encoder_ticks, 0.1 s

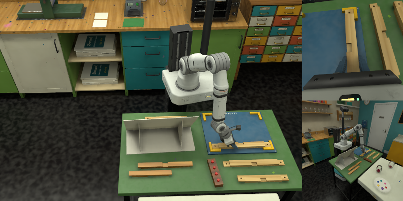R joints -4 48 120 88 34 22, 522 157 36, 12 56 -82, 98 -21 0, 35. Torso joints 610. Base. Camera 1459 -580 1470, -70 16 -70, 23 97 -1
2001,2589,3414,3047,2430,2300,35,610,0,0,2048

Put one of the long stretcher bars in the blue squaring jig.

2003,2597,3410,3052,2431,2293,20,610,0,0,2048
